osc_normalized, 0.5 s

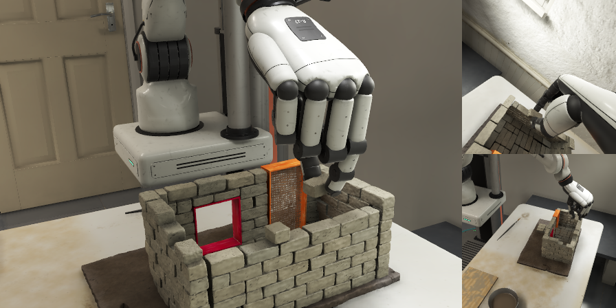R 83 699 161, 0 -2 -100, -7 100 -2, 4, tips 22 48 176, 25 82 179, 9 64 89, -15 61 79, -31 59 72. Camera 389 1142 362, -38 -87 -31, -91 41 -4

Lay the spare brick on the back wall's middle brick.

[-0.055, 0.067, -0.056, -0.005, 0.001, -0.044, 1.00, 0.010, 0.000, 0.000, 0.000, 0.000, 0.000, 0.000, 0.000, 0.000, 0.000, 0.000, 0.000, 0.000, 0.000, 0.000]
